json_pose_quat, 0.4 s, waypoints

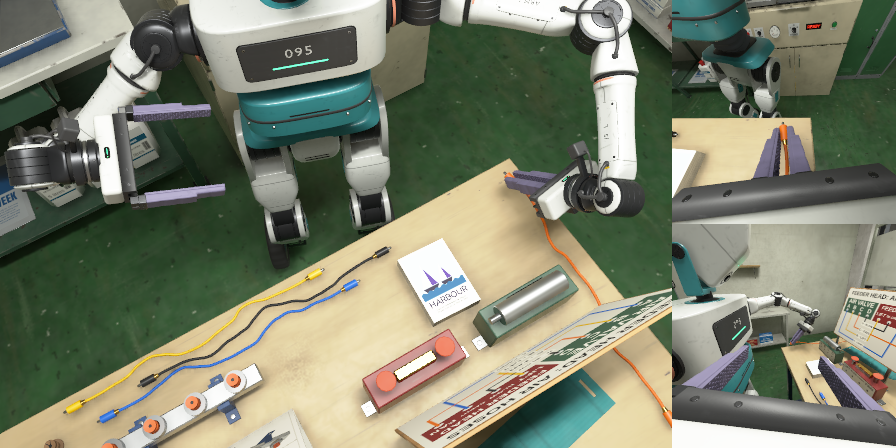R 311 -167 366, -9 95 -28, 98 4 -18, 128. L 316 394 69, -62 -33 -72, -47 88 0, 13. Base. Camera 840 -1 1136, -42 1 -91, 17 98 -7
{"right": {"position": [0.311, -0.167, 0.366], "rotation": [0.479, -0.592, -0.540, -0.360], "gripper": 0.128}, "left": {"position": [0.316, 0.394, 0.069], "rotation": [0.366, 0.227, -0.898, 0.091], "gripper": 0.013}, "base": [0.000, 0.000, 0.000]}

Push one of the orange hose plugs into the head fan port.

{"right": {"rotation": [0.478, -0.592, -0.539, -0.360]}, "left": {"position": [0.312, 0.306, 0.113], "rotation": [0.338, 0.423, -0.822, 0.175], "gripper": 0.000}}
